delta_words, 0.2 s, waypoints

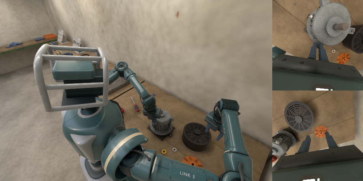R 347 617 372, -1 100 1, 51 1 -86, 50. L 60 697 551, 16 98 13, 91 -9 -41, 9. Base. Camera 869, -6 61 79, 100 10 0

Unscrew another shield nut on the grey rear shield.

R right 0 L right 0 tipnear 9 ccw 56 tipright 7 close 3 B500500500
